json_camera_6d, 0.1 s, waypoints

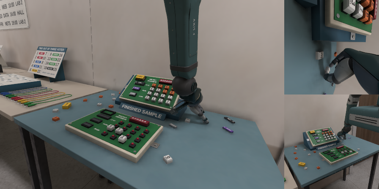R 268 103 600, 63 77 15, 11 -28 95, 15, tips 15 26 124, 15 68 126, 6 44 74. Base. Camera 272, 5 -96 -29
{"arm": {"position": [0.268, 0.103, 0.600], "rotation": [-0.772, 0.578, 0.264, 0.115, -0.281, 0.953], "gripper": 0.015, "thumb": [0.015, 0.026, 0.124], "index": [0.015, 0.068, 0.126], "middle": [0.006, 0.044, 0.074]}, "base": [0.000, 0.000, 0.000]}

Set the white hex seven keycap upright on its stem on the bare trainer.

{"arm": {"position": [0.268, 0.103, 0.600], "rotation": [-0.776, 0.571, 0.268, 0.119, -0.285, 0.951], "gripper": 0.010, "thumb": [0.015, 0.031, 0.124], "index": [0.015, 0.062, 0.126], "middle": [0.006, 0.044, 0.074]}, "base": [0.000, 0.000, 0.001]}
